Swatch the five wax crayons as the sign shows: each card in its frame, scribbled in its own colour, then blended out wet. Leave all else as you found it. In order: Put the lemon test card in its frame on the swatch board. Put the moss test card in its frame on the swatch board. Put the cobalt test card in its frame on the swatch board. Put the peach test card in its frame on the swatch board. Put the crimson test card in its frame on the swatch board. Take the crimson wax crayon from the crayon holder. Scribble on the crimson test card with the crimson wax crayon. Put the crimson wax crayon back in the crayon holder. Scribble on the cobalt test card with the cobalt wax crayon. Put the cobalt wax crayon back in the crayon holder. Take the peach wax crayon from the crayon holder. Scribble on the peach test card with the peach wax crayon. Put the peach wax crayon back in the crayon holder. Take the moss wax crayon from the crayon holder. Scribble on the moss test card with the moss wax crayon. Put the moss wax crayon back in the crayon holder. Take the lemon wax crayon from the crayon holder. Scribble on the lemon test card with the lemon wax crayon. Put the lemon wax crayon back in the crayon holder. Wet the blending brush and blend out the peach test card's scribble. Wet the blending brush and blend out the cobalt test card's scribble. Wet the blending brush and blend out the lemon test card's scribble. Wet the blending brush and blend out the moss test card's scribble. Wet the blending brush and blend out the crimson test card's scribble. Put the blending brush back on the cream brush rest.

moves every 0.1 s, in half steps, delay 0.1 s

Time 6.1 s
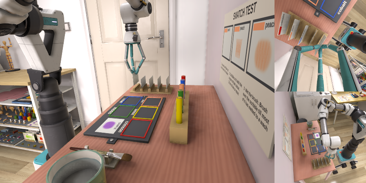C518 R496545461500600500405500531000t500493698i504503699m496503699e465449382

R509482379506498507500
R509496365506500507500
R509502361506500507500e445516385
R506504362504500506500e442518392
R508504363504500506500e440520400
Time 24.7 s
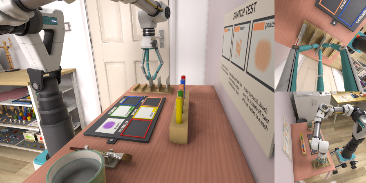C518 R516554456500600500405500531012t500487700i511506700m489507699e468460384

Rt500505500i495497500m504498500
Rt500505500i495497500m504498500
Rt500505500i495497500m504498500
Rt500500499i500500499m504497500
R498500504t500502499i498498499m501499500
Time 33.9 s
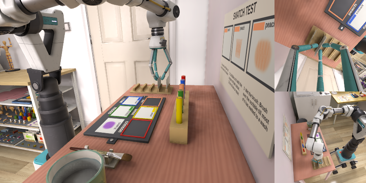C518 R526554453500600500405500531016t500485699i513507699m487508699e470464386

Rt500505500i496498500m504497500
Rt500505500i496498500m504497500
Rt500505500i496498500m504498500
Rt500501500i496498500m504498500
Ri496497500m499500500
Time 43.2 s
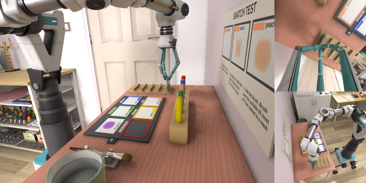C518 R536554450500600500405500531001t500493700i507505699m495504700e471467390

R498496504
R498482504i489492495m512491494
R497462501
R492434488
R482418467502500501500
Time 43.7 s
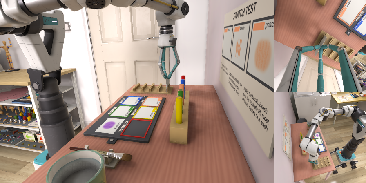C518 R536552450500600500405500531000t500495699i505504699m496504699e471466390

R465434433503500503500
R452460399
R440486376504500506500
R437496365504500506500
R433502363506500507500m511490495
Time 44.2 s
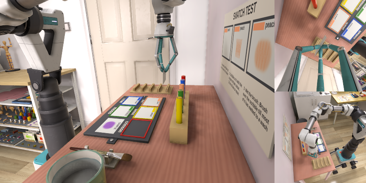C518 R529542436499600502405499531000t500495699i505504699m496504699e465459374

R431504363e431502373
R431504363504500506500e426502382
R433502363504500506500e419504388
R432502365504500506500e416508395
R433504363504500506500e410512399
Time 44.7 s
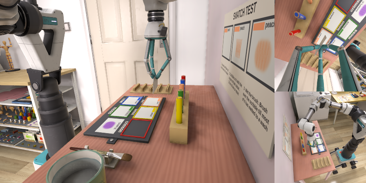C518 R516543409496600505405494531000t500495699i505504699m496504699e451459349

R433504363504498506500e408514407
R433502363504498506500e407514415
R433502363504500506500
R434504366504500506500
R438516372504500506500
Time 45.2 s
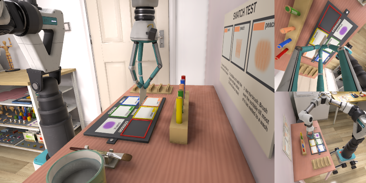C518 R502543382492599508405490530000t500495699i505504699m496504699e432461330

R444528388504500506500
R460540420
R475544453
R489534482
hold
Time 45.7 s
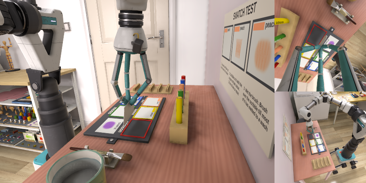C518 R492549362489599511405486530000t500495699i505504699m496504699e417466321

hold
Rm510490495
hold
hold
hold
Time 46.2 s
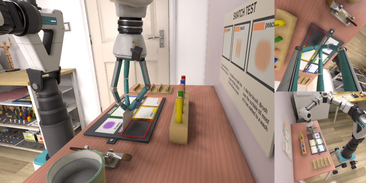C518 R491552361489599511406486530000t500495699i505504699m496503699e417467321

hold
R499496502
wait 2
R499502502
R499508502
R497510501497500501500
R497508503495500502500
R496506505492500503500
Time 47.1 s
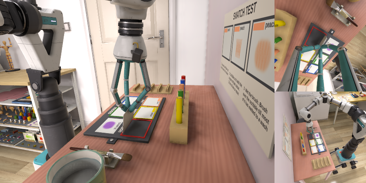C518 R491553361489599510406486530000t500495699i505504699m496503699e417467321

R495504506490500502500
hold
R498500504495500502500
R498498504
hold
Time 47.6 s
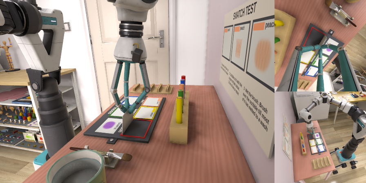C518 R491554361487599506406486530000t500495699i505504699m496503699e419467322

Rt499511496i491493496
hold
R497496503t500506498i495496498m505495498
R495494506498500499500t500500499i499500500m500500501
R494496508t500499500i501500500m499500500
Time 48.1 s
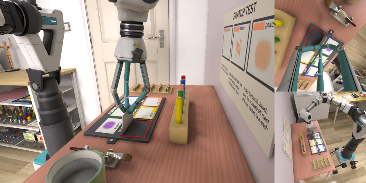C518 R491554361487599506406486530000t500494699i505504699m495504699e420466322

R497500507497500501500t500499500i501501500m499501500
R500508504t500499500i502501499m498501499
R501514503498500499500t500498500i503501500m497501500e505502503
R506522501499500497500t500491500i508504500m492504500
R512526499498500495500t500486500i512506501m488506500
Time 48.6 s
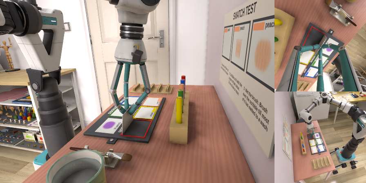C518 R490556362487599504406486531006t500491700i508506699m492505699e420466322

R517530497499500493500t500483500i515508501m485508500
R517534497497500492500t500484500i516508500m485508500
R515534496497500492500t500484500i516509500m485508500
R512528499497500492500t500489500i510506500m489506500
R509522500497500492500i505503500
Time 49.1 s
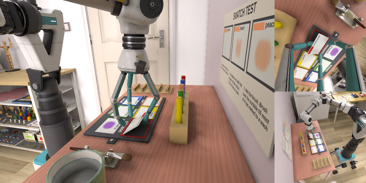C518 R494562361491600503405490531059t500464700i532518699m470517700e421468323

R509514500
R506508501498500495500
R509502500
R507498499
R504496500
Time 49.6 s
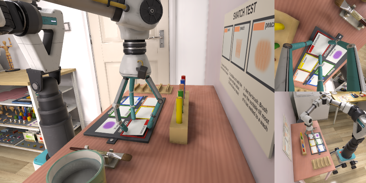C518 R496565360495600502405494531065t500461700i534520700m466520700e421470323

hold
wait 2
R502486510t500506500i495497500m505497500
R508470521499500497500t500511500i490494500m510494500
R515442540t500512500i490494500m511494500
R522418557498500495500t500511500i490494500m510494500
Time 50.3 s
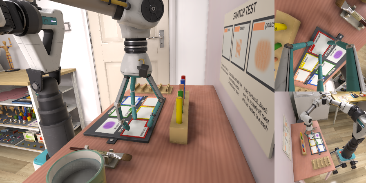C518 R497563360495600502405495531054t500467700i529517700m470517700e422469323

R528398568t500505499i494497499m506497499e530454525
R531388576498500495500t500502500i499499500m501499500e538446533
R538388581t500502500i498499500m502499500
R546394583498500495500t500506498i493496498m507496498
R565416585t500502500i498499500m502499500
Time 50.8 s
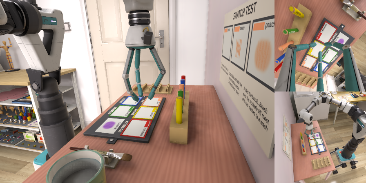C518 R503545373498600500405498531034t500477699i521512699m480512699e428460328

R583438589t500498501i501500501m499501501
R599464587i503502501
R609482588
R613494585
R614500583
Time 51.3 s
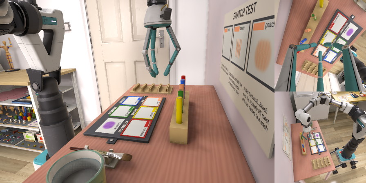C518 R520534389499600500405499531031t500478700i519511699m481511700e444455343

R609508579
R599522572
R569548551
R539570531
R514588513
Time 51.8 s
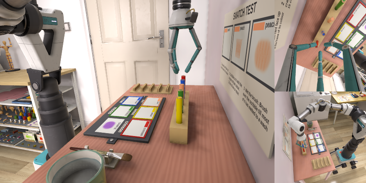C518 R541537403499600500405499531031t500478700i519511699m481511700e461460364

R503590503
R499580502e503540499
R497564501e504530502
R497538503
hold
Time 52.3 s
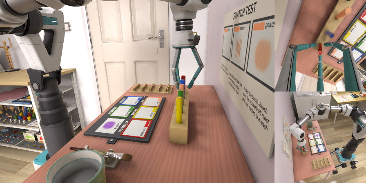C518 R543553404500600500405500531031t500478700i519511699m481511700e463468366

hold
R499500502
hold
hold
Rt500506500i496498501m505497500
hold
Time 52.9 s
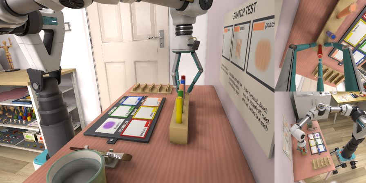C518 R543556404500600500405500531031t500478700i519511699m481511700e463469366

Rt500506500i496497500m505497500
Rt500506500i495496500m505497500
Rt500506500i495497500m505497500
Rt500506500i495497500m505497500
Rt500501499i494497499m501499499
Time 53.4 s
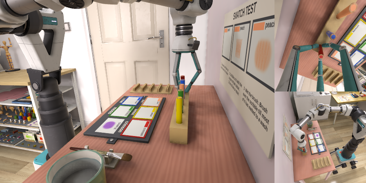C518 R543556404500600500405500531013t500487700i512507700m489507700e463469366

Rt500505498i494497498m506496498
Rt500513495i485492494m516490493
Rt500517494i482489491m521488491
R499490502
R499476502
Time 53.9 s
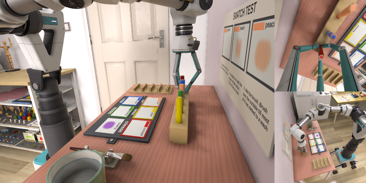C518 R543556404500600500405500531010t500489699i510506700m490506700e463469366

R499450502501500503500
R502422501502500505500i482489492
R488414488503500508500
R463426465
R433450440
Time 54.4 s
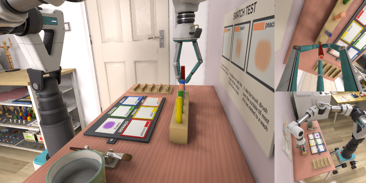C518 R542545403497600501405497531009t500489699i510506699m490506700e463465366

R411476420501500503500
R398494411
R394504410
R392506409
R392506409
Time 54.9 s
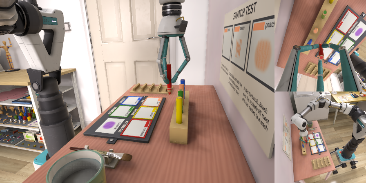C518 R525542388496600502405496531009t500489699i510506699m490506700e450461347

R392508409e403500409
R392508409e400500416
R394508410
R396508410
R405522419
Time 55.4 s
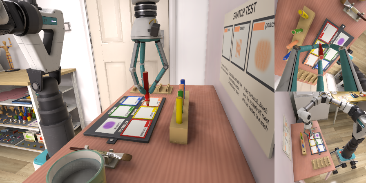C518 R504543369496600502405496531009t500489699i510506699m490506700e429460329

R422540435
R446554455
R469556477
R486544491
hold
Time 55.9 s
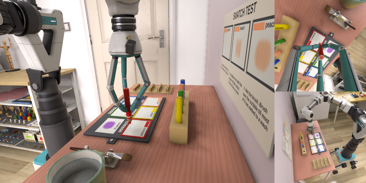C518 R491552358496600502405495531009t500489699i510506699m490506700e414464320

hold
hold
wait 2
R499502502
R499506502
R499508502
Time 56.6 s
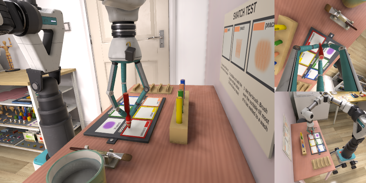C518 R491555358496600502405495531009t500489699i510506699m490506700e414466320

R497508501
R497506501t500514495m521488491
R497496501t500516494i479488490m523487489
R499496502
hold
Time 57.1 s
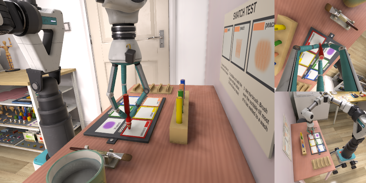C518 R490556358496600502405495531009t500490699i510506699m490506700e414466320

hold
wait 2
Rt500514496i481490492m520488491
R504498502
R531498495
R560500490
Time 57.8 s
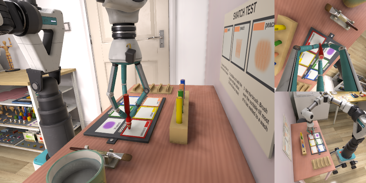C518 R491555358496600502405495531009t500489699i510506699m490506700e414466320

R560500490
R534500498t500515494i480489491m522488490
R481498513
R439498527t500517493i478487490m524487489
R437498526t499519492i475486488m527485487
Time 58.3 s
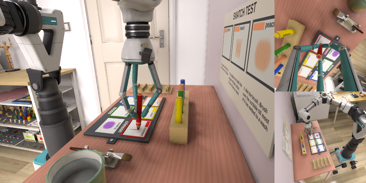C518 R498555357495600502405495531009t500490699i510506699m490506700e420467322

R463498518t499516494i477487489m524486488
R519498502t499514495i480489491m522487490
R561498491t499513496i481490492m520488491e546498524
R564498490e548500524
R537498497
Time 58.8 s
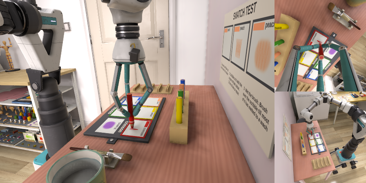C518 R494555359496600502405495531009t500490699i510506699m490506700e418467321

R481498513
R440498525
R437498526
R463498518
R519498502
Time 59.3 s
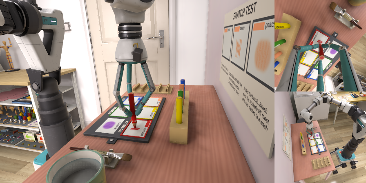C518 R493555361496600502405495531009t500489699i510506699m490506700e417466321

R561498491
R564498490
R537498497
R481498513
R439498527e463496481
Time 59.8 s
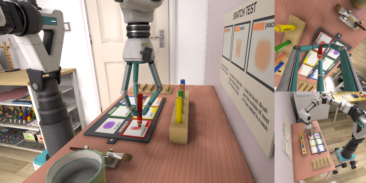C518 R500555360495600502405495531009t500489699i510506699m490506700e422467324

R437498526e461496480
R463498518e482494492
R519498502e516504508
R561498491e543506522
R562500489e545510523
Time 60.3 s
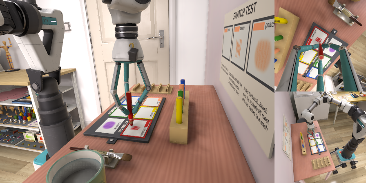C518 R493555363496600502405496531009t500489699i510506699m490506700e418466321

R537498497e526504514
R482498511
R442498526t499516494i478489490m523487489
R440498525t499514495i481490492m520488491
R460496519t499514495
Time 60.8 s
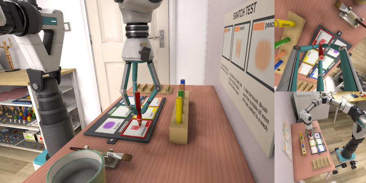C518 R497555363495600502405495531009t500489699i510506699m490506700e421466323

R488488512
R504478511
R505476509
hold
hold
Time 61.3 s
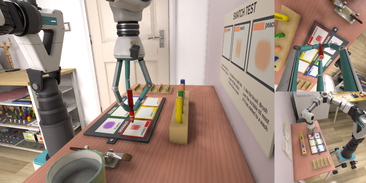C518 R493553365496600502405495531009t500490699i510506699m490506700e419465322

R501496503
hold
hold
R507488510497500497500
R515478520495500491500
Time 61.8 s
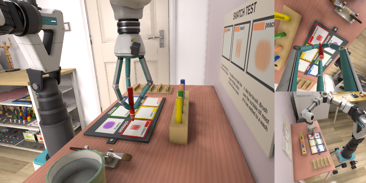C518 R493553366496600502405495531009t500490699i510506699m490506700e419465322

R535456538493500481500
R553440557493500472500
R572436573492500470500e542462533
R586444586494498475500
R600462594495498482500
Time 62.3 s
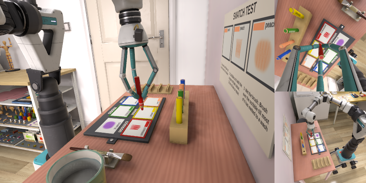C518 R502545372508600498405508531009t500490699i510506699m490506700e423461325

R607478598
R611490599
R611494599
R610494601
R605500597
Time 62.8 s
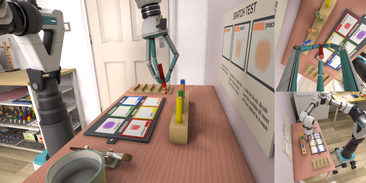C518 R523540390514599496406515530009t500490699i510506699m490506700e442458340

R587516579t499515495i478489490m523486489
R564534556t499517493i475488488m526485487
R538544533t499515495i478489490m523487489
R520544514t499513496i480491492m521488491
R506530505t499513496
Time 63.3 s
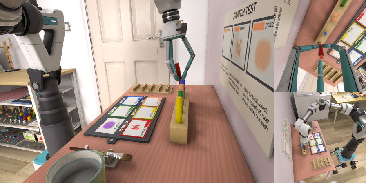C518 R540544404514599496406515530009t500490699i510506699m490506700e457462357

R501516503t499513495m521488490
hold
hold
hold
hold
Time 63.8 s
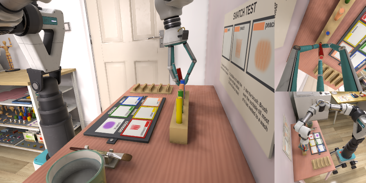C518 R541549405515599496406516530009t500490699i510506699m490506700e458464357

R499500502
R502504501500502500500
R504508500
R504508500
R504508500
R499506502e501498503
